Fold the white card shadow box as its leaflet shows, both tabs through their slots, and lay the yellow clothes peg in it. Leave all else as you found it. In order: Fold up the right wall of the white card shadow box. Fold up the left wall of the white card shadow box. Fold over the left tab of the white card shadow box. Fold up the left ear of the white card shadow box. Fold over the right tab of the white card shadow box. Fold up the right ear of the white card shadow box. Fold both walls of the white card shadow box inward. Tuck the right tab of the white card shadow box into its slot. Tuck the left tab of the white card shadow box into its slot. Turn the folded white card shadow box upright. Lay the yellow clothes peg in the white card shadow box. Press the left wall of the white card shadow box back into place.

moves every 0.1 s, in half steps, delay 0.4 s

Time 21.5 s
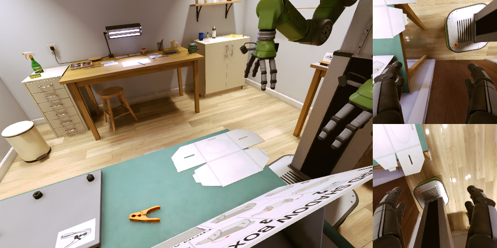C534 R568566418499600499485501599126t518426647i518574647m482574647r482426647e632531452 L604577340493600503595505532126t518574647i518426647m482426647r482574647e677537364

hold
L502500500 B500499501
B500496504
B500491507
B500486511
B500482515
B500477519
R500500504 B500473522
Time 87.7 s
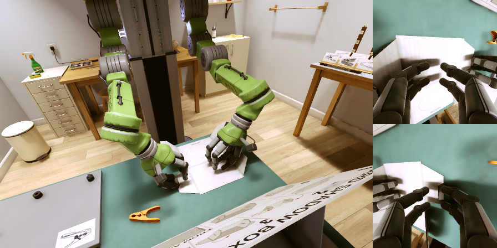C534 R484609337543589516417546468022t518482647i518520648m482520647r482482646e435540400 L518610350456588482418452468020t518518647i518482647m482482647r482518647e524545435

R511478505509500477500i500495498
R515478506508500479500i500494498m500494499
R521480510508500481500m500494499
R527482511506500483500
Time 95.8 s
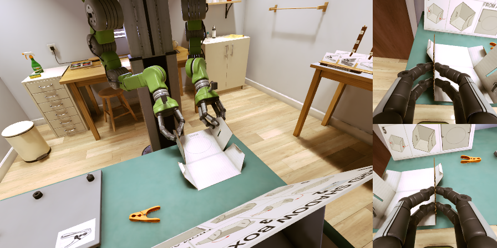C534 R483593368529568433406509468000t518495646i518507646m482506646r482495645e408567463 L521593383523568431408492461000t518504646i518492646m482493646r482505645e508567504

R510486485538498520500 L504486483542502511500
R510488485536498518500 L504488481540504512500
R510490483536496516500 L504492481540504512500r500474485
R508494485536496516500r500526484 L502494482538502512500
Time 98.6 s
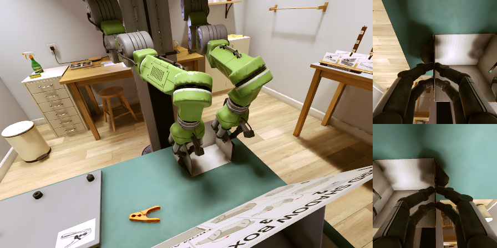C534 R491594353486593534407500462001t518492647i518509647m482509646r482492646e457523395 L526593366488593535406501466000t518504646i518492646m482493646r482505645e520525420

R492498503498500498500t500485500i500516500m500516500r500485500
R490498503498500498500i500510500m500509500
R490498503r500495500
R492498501498500500500
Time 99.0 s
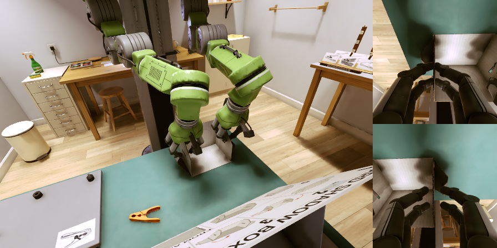C534 R490594353487593533407500462027t518478647i518521646m482522647r482479646e456524396 L526593366488593535406501466000t518504646i518492646m482493646r482505645e520525420

R492500501m500501500
R492502501498500500500
R490506503
R490510503498500498500
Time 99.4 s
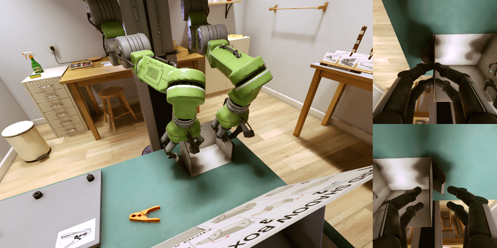C534 R489594353487594532407500462051t518466647i518533647m482533647r482467646e454525398 L526593366488593535406501466000t518504646i518492646m482493646r482505645e520525420

R492512501
R496516500
R498526502
R498534502498500500500t500503500i500497500m500497500r500503500
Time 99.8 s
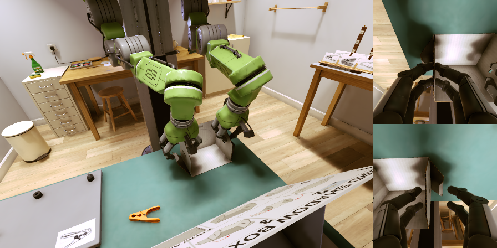C534 R487595353487594531407500462051t518466647i518533647m482534647r482466647e453526398 L526593366488593535406501466000t518504646i518492646m482493646r482505645e520525420

R498536502t500505500i500495500m500495500r500505500
R498534502t500505500i500495500m500495500r500505500 Li500531480m500530481r500475485
R498524502t500505500i500495500m500495500r500505500
R500516502t500505500i500495500m500495500r500505500
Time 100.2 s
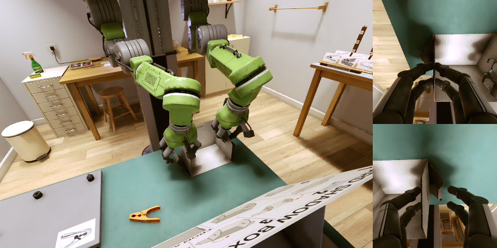C534 R486599353488594530407500462051t518466647i518533647m482534647r482466647e453529399 L526593366488593535406501466000t518504646i518492646m482493646r482505645e520525420

Rt500505500i500495500m500495500r500505500
R502500504t500505500i500495500m500495500r500505500
R505498506t500505500i500495500m500495500r500505500
R507498505t500505500i500495500m500495500r500505500
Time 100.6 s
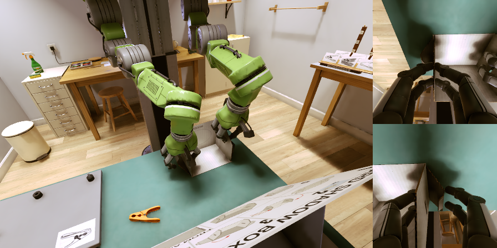C534 R486606353488595530407500462039t518472647i518528647m482528647r482472647e453533399 L526593366488593535406501466000t518504646i518492646m482493646r482505645e520525420

R507498505t500505500i500495500m500495500r500505500
R505498506t500505500i500495500m500495500r500505500
R505498506t500505500i500495500m500494500r500505500
R507498505t500506500i500495500m500494500r500505500
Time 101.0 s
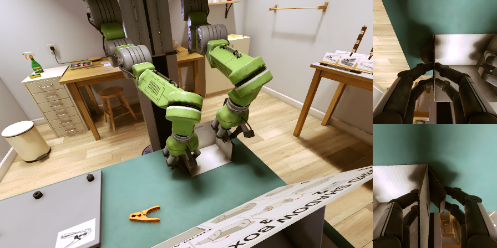C534 R487607353488595530407500462028t518478647i518522647m482523647r482478647e453534399 L526593366488593535406501466000t518504646i518492646m482493646r482505645e520525420

R507498505t500500499i500495500m500494500r500505500
R505498506t500498500i500495500m500497500r500505500
R504498504i500495500m500500499r500505500
R502498504t500499500i500495500r500505500
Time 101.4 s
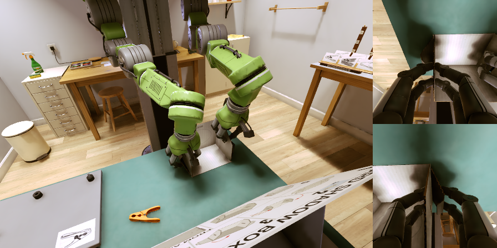C534 R489607354488595530407500462016t518484647i518516647m482517647r482483647e454534399 L526593366488593535406501466000t518504646i518492646m482493646r482505645e520525420

R502498504i500499500r500505500
Rr500506500
R500500504t500504498i500493497m500495498r500506497
R500500504t500510497i500484493m500486495r500513493
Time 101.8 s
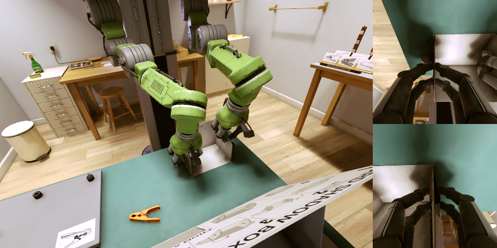C534 R490606354488595530407500462012t518483647i518511647m482514647r482489647e455533399 L526593366488593535406501466000t518504646i518492646m482493646r482505645e520525420

Rt500515494i500477488m500479490r500520488
Rt500512495i500477488m500482491r500521488
hold
hold
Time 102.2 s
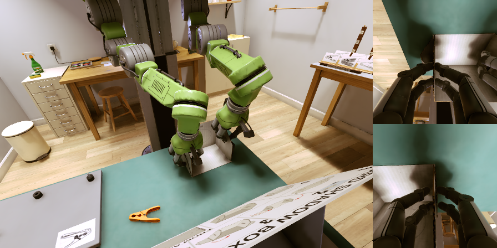C534 R491607354488595530407500463008t518486645i518509647m482512645r482493647e455533399 L526593366488593535406500466000t518504646i518492646m482493646r482505645e520525420

Ri500479489
hold
Lt500478487r500476486
hold
L498500502500498500500t500483490i500524486m500523486r500481490
L498500502500494500500t500494497i500509496m500509496r500493497
L498502502498490500500t500501500i500499500m500499500r500501500
Lt500501500i500499500e502510502
Lt500501500i500498500m500499500r500502500
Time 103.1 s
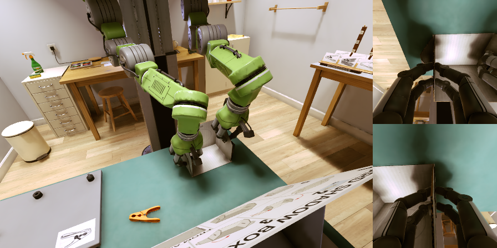C534 R490607354488595530407500463000t518492644i518507646m482508644r482493646e455533399 L526593366488593535406501466000t518504646i518492646m482493646r482505645e520525420

L498500504498498498500t500502500i500498500r500503500
Ri500480489 L501498506t500507499i500495499m500496499r500506500
Rr500520489 L501498508t500513500i500490500m500489500r500512501
Ri500481490 L503496510498500498500t500516500i500485500m500482500r500517501
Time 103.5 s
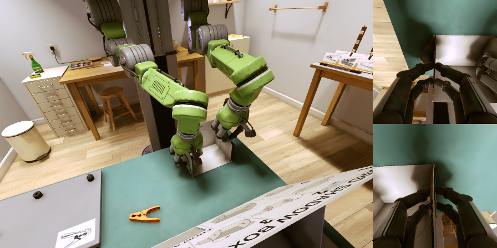C534 R491607354488595530407500463000t518492644i518507646m482508644r482493646e455533399 L525593366486593535407500462000t518506646i518490647m482490647r482506646e521525420

L503496510t500517501i500482501m500481501r500519501
L505498509t500513500i500487500m500487500r500515500
L505498509498500500500t500508500r500509500
L503500510
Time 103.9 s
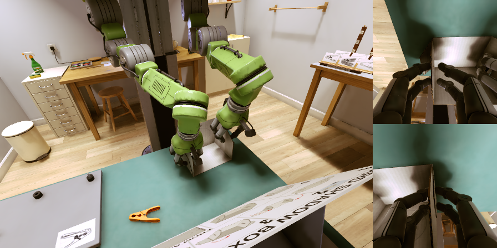C534 R491607354488595530407500463000t518491644i518506645m482508644r482493646e455533399 L526593367486593534408500462017t518516646i518483646m482484646r482514646e520526422

L503500510498500498500
L503502510
L503506510
L503510508498500500500
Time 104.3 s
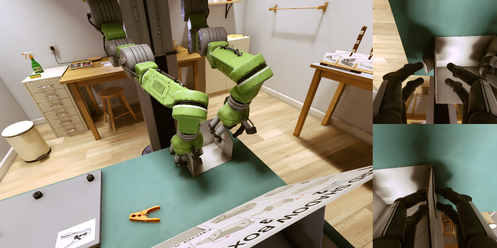C534 R491607354488595530407500462000t518491644i518506645m482508644r482493646e455533399 L527593368487594532408500462047t518531647i518469647m482468646r482531646e521527424

L505512507
L505516506
L503526506
L500532504498500498500t500497500i500503500m500503500r500497500
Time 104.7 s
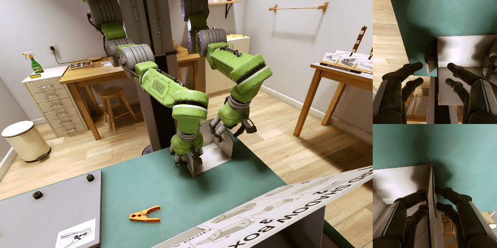C534 R491607354488595530407500462000t518491644i518506645m482508644r482493646e455533399 L528594370488594531408501462048t518532647i518468647m482468646r482532646e521529426

L498536504t500495500i500505500m500505500r500495500
L498534504t500495500
L500526502t500495500i500505500m500505500r500495500
Re502496496 L498514500t500495500i500505500m500505500r500495500e502516496
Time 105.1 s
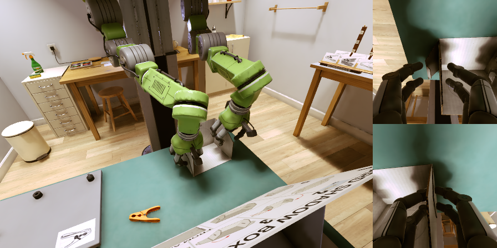C534 R491607354488595530407500462000t518491644i518506645m482508644r482493646e455533399 L529599370487594531408500462048t518532647i518468647m482468646r482532646e521532427

Lt500495500i500505500m500505500r500495500
L494500503t500495500i500505500m500505500r500495500
L494498501t500495500i500505500m500505500r500495500
L492498501t500495500i500505500m500505500r500495500
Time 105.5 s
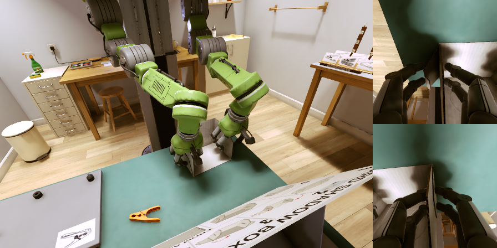C534 R491607354488595530407500462000t518491644i518506645m482508644r482493646e455533399 L529605370488595530408501462036t518526647i518474647m482473646r482526646e521536427

L492498499t500495500i500505500m500505500r500495500
L492498499t500495500i500505500m500505500r500495500
L492498501t500495500i500505500m500505500r500495500
Rt500509496i500482491m500484493 L492498501t500495500i500505500m500505500r500495500
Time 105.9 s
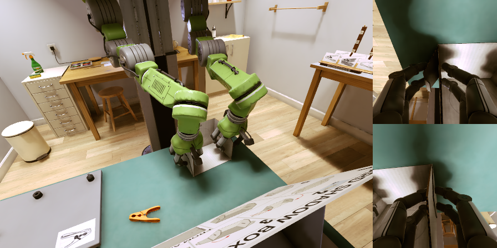C534 R491607354488595530407500462000t518491644i518506645m482508644r482493646e455533399 L528606370488595530408501462024t518519647i518480647m482479647r482520646e521538427

L494500501t500495500i500505500m500505500r500495500
L494498501t500495500i500500499m500505500r500495500
L494498501t500495500i500500499m500500499r500495500
Lt500495500m500500499r500495500
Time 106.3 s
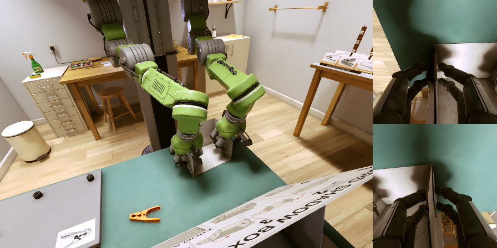C534 R491607354488595530407500462000t518491644i518506645m482508644r482493646e455533399 L526606369488595530408501462012t518513647i518485647m482484647r482515646e520537427

L496498500t500498499i500506498m500508497r500496498
Lt500493496i500516494m500519493r500489494
Lt500488493i500525489m500527488r500482490
L496498502t500486492i500525488m500527487r500480489
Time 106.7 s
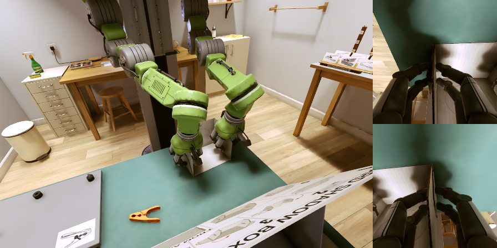C534 R490607354488595530407500462000t518491644i518506645m482508644r482494645e455533399 L526606369488595530408501462007t518507647i518484647m482484647r482510647e519537426

Lt500487493
Rm500483491 Lm500526488
Lm500525489
hold
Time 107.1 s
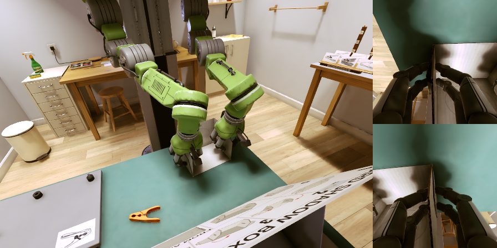C534 R490607354488595530407500462000t518491644i518506646m482509644r482494645e455533399 L526606369488595530408501462003t518505646i518486646m482486647r482508646e519537426

hold
L500498502t500494497i500513495m500513495r500490495
L502498504t500501500i500501500m500501500r500499500
L505496506i500499500m500499500r500501500
L503496508500498500500t500501500i500498500m500498500r500501500
L503498510500496500500t500501499i500498499m500498499r500501499
Rt500507496i500487493m500487494r500515492 L503500510500496500500t500502500i500498500m500498500r500502500
Rt500503499i500496498m500495498r500505498 L503498512500496500500t500512500i500492500m500493500r500509500
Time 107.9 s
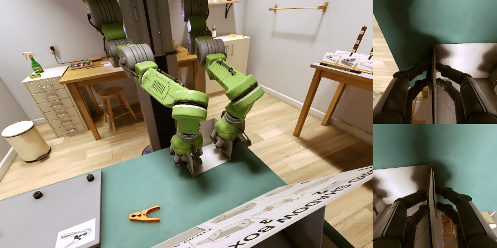C534 R491607354488595530407500462000t518491644i518506646m482508644r482494645e455533399 L526606369488595530408501462006t518507646i518485647m482485647r482509646e520537426

Rt500500499i500501500m500501500r500499500 L503498512500494500500t500519500i500487500m500488500r500517500
R498498502500498500500t500499500i500502500m500501500r500499500 L503498512500494500500t500520499i500487500m500487499r500520499
R498498502500496500500t500498500i500502500m500502500r500499500 L501498510500496500500t500510500i500493500m500492499r500511500
R498498502500492500500t500498500i500502500m500502500r500499500 L501500510t500502500i500499500m500498499r500503500
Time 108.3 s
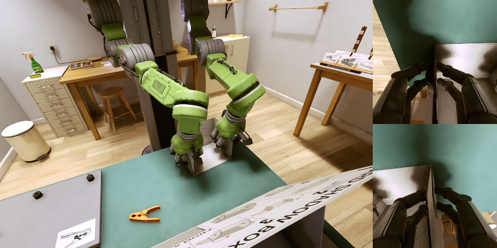C534 R491607354488595530407500462000t518490644i518505645m482508644r482493646e455533399 L527606370487595529409500459011t518510646i518483646m482482647r482512646e520538427

R498498502500492498500r500499499 L503500508t500498501m500501500r500498501
R498498502500494498500t500501500
R498498500500496500500t500502500m500499500
hold
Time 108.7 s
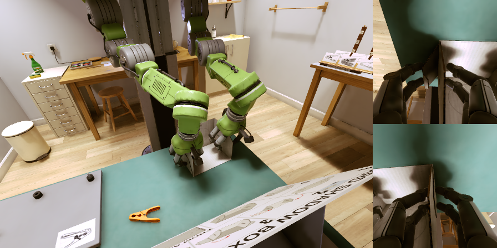C534 R491607354487595530408500461004t518489644i518508646m482511644r482491646e455533399 L527606372486595529410500456043t518530646i518471646m482470646r482530646e520538429

L498498502500498500500
R498498504t500499501i500503500m500501501r500497501
Rt500497501i500505500m500503501r500495501
Rt500496502i500505501m500504502r500495501
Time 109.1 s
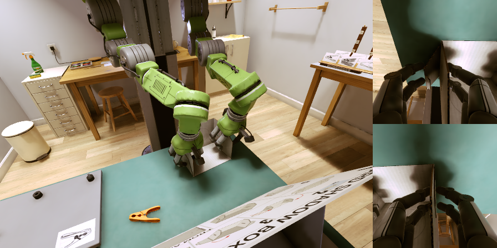C534 R491607354486595529410500457005t518489644i518510646m482511644r482490645e456533399 L528606372486595529410500456040t518528647i518472646m482472646r482528647e521538430

Ri500504501r500496501
Rt500497501m500503501
hold
Ri500501500e498518502 L500498504
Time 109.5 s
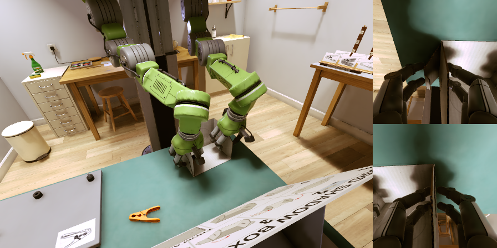C534 R491607354486595529410500457009t518488645i518513646m482512645r482487646e456533399 L528606372486595529410500455040t518528647i518472646m482472646r482528647e521538430

R496496504
hold
L498498504
hold
hold
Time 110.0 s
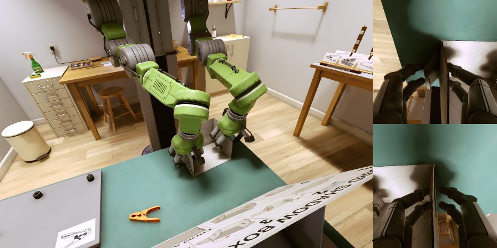C534 R491606354486595529410500456015t518484646i518515647m482516647r482485647e456534399 L528606372486595529410500455040t518528647i518472646m482472646r482528647e521538430

Rt500504500i500494500m500495500r500505500 L498498504
L499498506500498500500t500497500i500502500m500502500r500497500
Rt500504500m500495500r500505500 Lt500495500i500505500m500504500r500495500
Rt500504501i500494500m500495500r500506500 Lt500495500m500504500r500495500
